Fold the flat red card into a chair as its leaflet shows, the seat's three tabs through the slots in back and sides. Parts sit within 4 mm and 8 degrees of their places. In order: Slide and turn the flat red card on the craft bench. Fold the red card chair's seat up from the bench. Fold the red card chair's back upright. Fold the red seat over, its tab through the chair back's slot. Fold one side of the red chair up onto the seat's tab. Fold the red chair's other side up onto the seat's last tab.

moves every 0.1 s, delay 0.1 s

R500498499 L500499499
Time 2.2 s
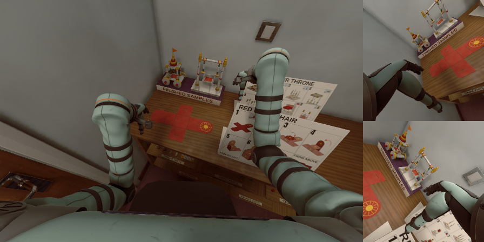C555 R562591362500600500502500600081t513490603i518589604m503590605e573600288 L463600324500600500498500400080t513510603i518411604m503410605e450617263 E502553

R494497495501497500500e503501499 L498499500
R486495488502493500500e507502496 L495499501500501500500e490500504
R477494481502489500500e504504494 L492499503500502500500e481499505
R469493476503486500500e500506492 L489499504500502500500e477499506
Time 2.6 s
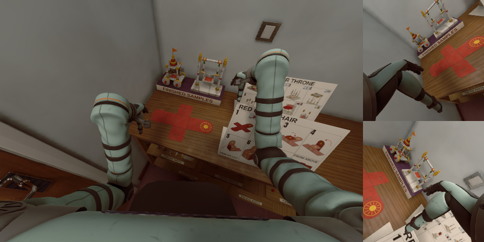C555 R558590358500600502495498600081t513490603i518589604m503590605e574600287 L462600325500600500497500400080t513510603i518411604m503410605e448617264 E502553

R465495474503483501500e506506491 L487499505501503500500e471498507
R464498474503482501500e505506491 L485500506501503500500e463496507
R465500474503482502500 L484500507500503500500e458494507
R465501474503482502500 L483500507500504500500e458491505
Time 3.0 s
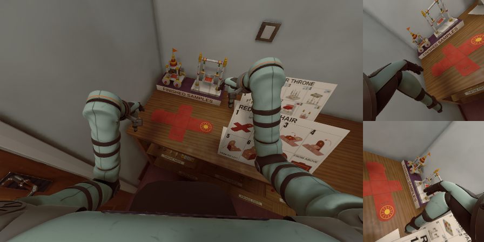C555 R543589348499600507470493595081t513490603i518589604m503590605e576603284 L456600328500600500493500400080t513510603i518411604m503410605e436616267 E502553

R466502475503482502500 L482500507500504499500e466492502
R466503476503481502500e503505491 L482500507500503499500
R466505476503481503500e507504492 L484500507500503500500
R468506477503482503500 L486500507501503500500
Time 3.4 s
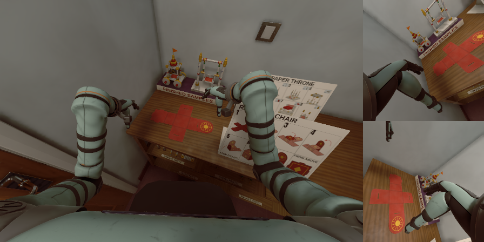C555 R528591337494599511446487583081t513490603i518589604m503590605e575607279 L448601331500600500487500401080t513510603i518411604m503410605e422613267 E502553

R469508478503483503500 L488500506501503500500
R469509479503483503500e500506490 L489499504
R474508482502485503500e505503493 L491499503500502500500
R482506487501489503500e501503494 L494499502
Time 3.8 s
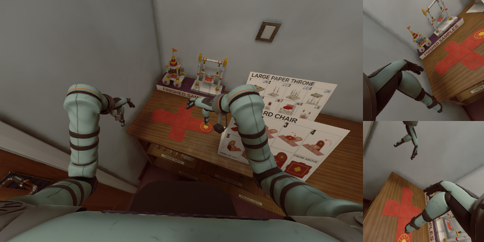C555 R514595328487598513427481566081t513490603i518589604m503590605e574610275 L443602334500600500483500401080t513510603i518411604m503410605e418612267 E502553

R490504492501493502500 L497499501
R496501497
hold
R501498499
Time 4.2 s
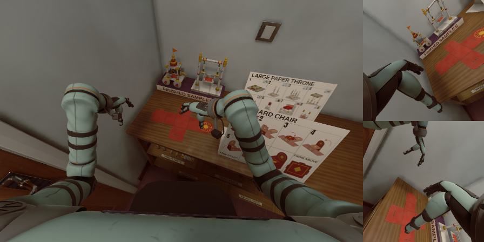C555 R510597325483598513422479559081t513490603i518589604m503590605e574611273 L442602335500600500482500402080t513510603i518411604m503410605e417612267 E502553

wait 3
R501498498 L501497498
R501497498
hold
hold
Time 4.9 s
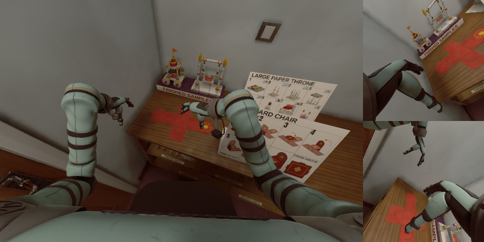C555 R510596325483598513422479559081t513490603i518589604m503590605e574611273 L442601334501600500482500402080t513510603i518411604m503410605e417611267 E502553

hold
B500499496
B499495485
B498491471
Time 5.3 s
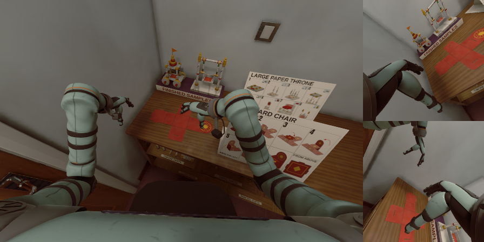C555 R511596325484598513422479559081t513490603i518589604m503590605e574611274 L442602334501600500482500402080t513510603i518411604m503410605e417611266 E502553

B498487458
L504497498 B497484446
B496481437
B496479431
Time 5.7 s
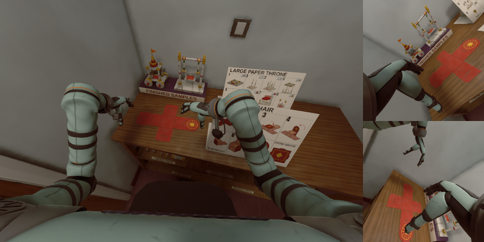C555 R511596325483598513422479559081t513490603i518589604m503590605e573611275 L442602334500600500482500402080t513510603i518411604m503410605e416611265 E502553

B496478428
B495478428
B495479432
B496481438
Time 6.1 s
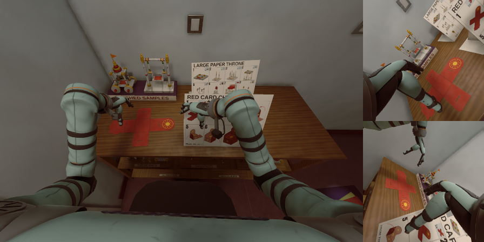C555 R510596325483598513422479559081t513490603i518589604m503590605e572611275 L442601334500600500482500402080t513510603i518411604m503410605e415611264 E502553

B497484447
B498487458
B498491472
B499496487
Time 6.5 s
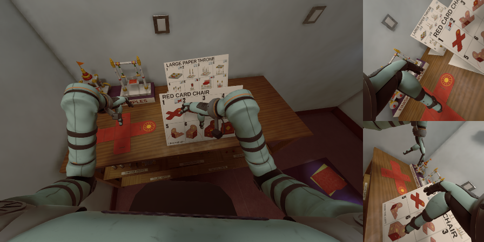C555 R510596325483598513422479559081t513490603i518589604m503590605e572611274 L441601334500600500482500402080t513510603i518411604m503410605e415611266 E502553

hold
hold
hold
hold
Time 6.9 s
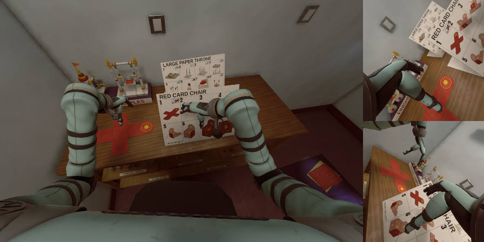C555 R511596325483598513422479559081t513490603i518589604m503590605e575611273 L442601334500600500482500402080t513510603i518411604m503410605e417611267 E502553

hold
hold
E512497
E538491
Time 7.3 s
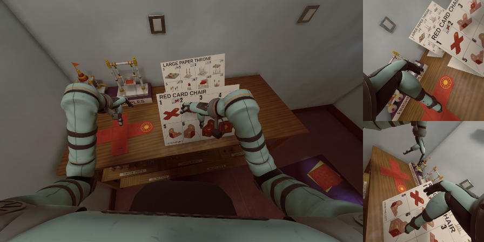C555 R511596325483598513422479559081t513490603i518589604m503590605e574611273 L442601334500600500482500402080t513510603i518411604m503410605e417611267 E502553

E572483
E599477
E611474
E603476
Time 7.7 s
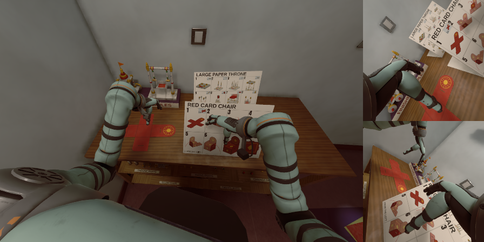C551 R538598317488598517444479580081t513490603i518589604m503590605e583612248 L476603347500600500453500412080t513510603i518411604m503410605e432613290 E520548

E577482
hold
hold
hold
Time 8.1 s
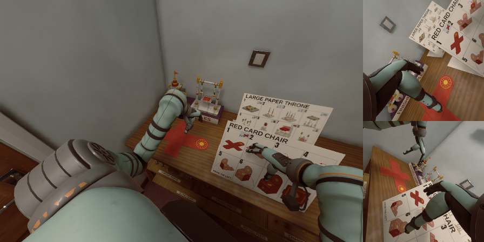C546 R563599300494598520472479594081t513490603i518589604m503590605e584613220 L513604348500600500428500431080t513510603i518411604m503410605e453614308 E538544

hold
hold
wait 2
R500500499e506499499 L500500499e495499504
R500505499e522497495 L500505499e482497513
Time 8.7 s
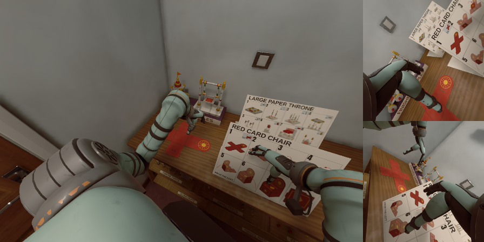C546 R564599299494598520474479594081t513490603i518589604m503590605e584613219 L515604347500600500427500432080t513510603i518411604m503410605e454614308 E539544

R500513499e534498493 L500512499e473498521
R500520499e535502493 L500519499e471501524
R500524500500500501500e532505494 L500524500e471502522
R500524500e527506496 L500525500e475502519
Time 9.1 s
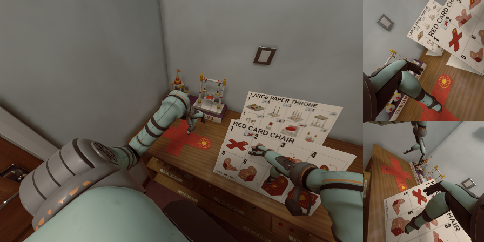C547 R563600298495598520474479594081t513490603i518589604m503590605e595608215 L514605346500600500427500432080t513510603i518411604m503410605e443609314 E539544

R500522499e522508498 L500523499499500500500e481503517
R500519498e518509500 L499519498e486503516
R500518498e516509502 L499517498e487503515
R500517499e516509503 L500516499e489503515
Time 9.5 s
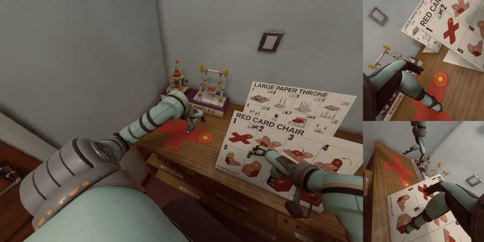C548 R561601295494598520474479594081t513490603i518589604m503590605e602601211 L511606343500600499427499432080t513510603i518411604m503410605e431600319 E539544

R499518499e516509504 L500517500e489502515
R499518499e516509504 L500518499e489499515
R500518499e517507504 L500518498e489496516
R500515498e518504505 L499515498e489492517
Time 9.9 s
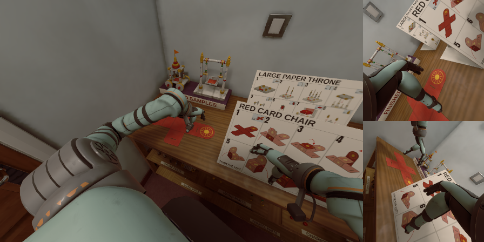C549 R558599291494598520473479594081t513490603i518589604m503590605e606595209 L508605340500600499427499431080t513510603i518411604m503410605e423590321 E539544

R500510498e519501509 L499509499e491488519
R499503498e516494507 L500502499501500499500e493482515
Re508492503 Le496486507
hold
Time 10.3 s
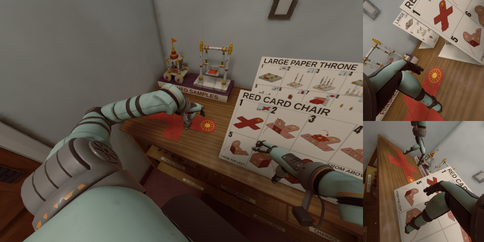C551 R555595288494598520473479594081t513490603i518589604m503590605e612586209 L505601336500600500427500431080t513510603i518411604m503410605e416576325 E539544

hold
hold
hold
Rm500497500
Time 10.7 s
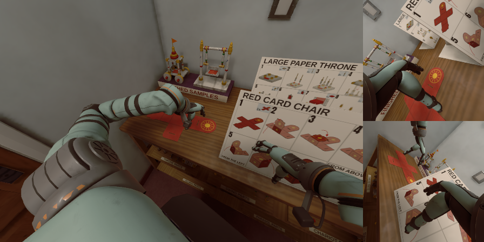C551 R555596288494598520473479594081t513490603i518589604m503590605e612586209 L505601336501600500427501431080t513510603i518411604m503410605e416575326 E539544

Ri498500500m500480498
Ri496500500m500457483
Ri496500500m501453463
Ri497500500m502470463
